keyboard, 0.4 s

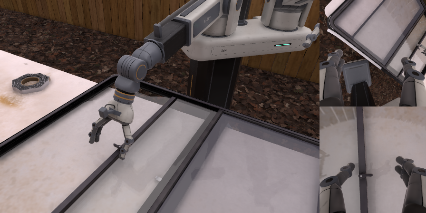R -138 536 533, -28 89 -37, -85 -5 53, 93, tips 0 -51 148, 12 60 147, -12 60 147. L 478 261 648, -26 90 -35, -95 -30 -8, 126, tips 0 75 145, 12 -74 147, -12 -74 147. Camera 588, 1 58 81, 100 -3 0

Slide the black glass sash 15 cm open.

R> d20 r62 w22 z33 thumb 0 -13 -2 index 0 6 0 middle 0 6 0 L> w1
